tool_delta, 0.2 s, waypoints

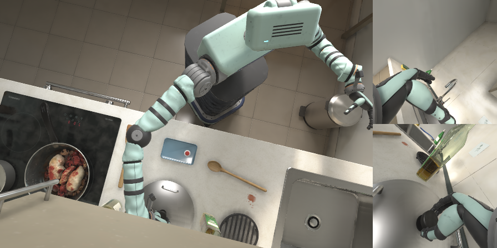R -107 990 -310, -1 100 0, 73 1 -68, 36, tips 12 10 105, 18 59 106, 4 57 106. L 650 831 97, -54 -17 -82, -84 7 54, 81, tips 13 10 103, 18 -89 104, 3 -89 105. Base. Camera 1046, 0 100 10, 100 0 0

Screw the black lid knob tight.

R499499501500501544483t502516498i500489497m500496498 L500501500500500500500 B500500500
